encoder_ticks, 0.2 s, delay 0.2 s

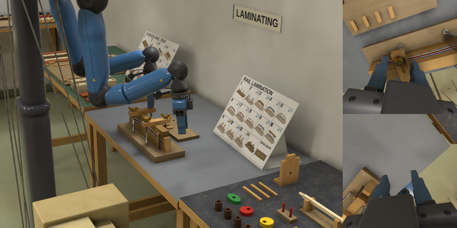R joints 40 -4 121 0 -112 -3, 336 -431 197, 8 -6 -99, -60 -80 1, 44. L joints -38 8 100 0 -109 9, 397 -30 158, 0 0 -100, -47 -88 0, 44. Torso joints 844. Base. Camera -538 -1961 935, 44 82 -36, 88 -47 1
2504,2008,3429,2048,773,2010,44,1620,2143,3189,2049,810,2156,44,844,0,0,2048

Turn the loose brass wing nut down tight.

2505,2007,3430,2049,773,2009,44,1619,2141,3177,2050,824,2155,44,844,0,0,2048
